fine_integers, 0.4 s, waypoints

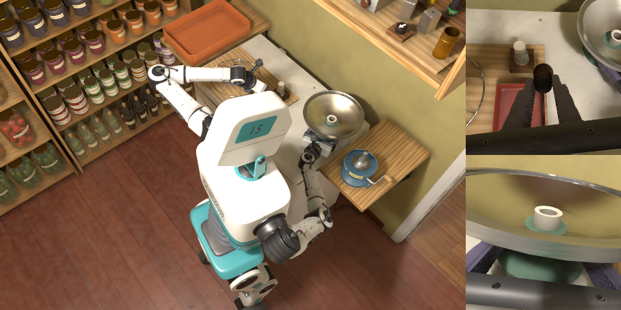R 605 233 29, 82 53 -21, 54 -84 1, 110. L 401 433 168, 62 4 -78, 27 -95 17, 29. Base. Camera -261 -576 1582, 22 48 -85, 89 -45 -2
60487,23300,2878,-21108,-6244,-17132,11027,40148,43333,16831,28639,4853,10027,2870,0,0,0

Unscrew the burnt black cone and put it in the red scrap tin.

60451,23137,2008,-21316,-6191,-16891,11000,35080,47619,12856,28481,146,13224,0,6,3,2
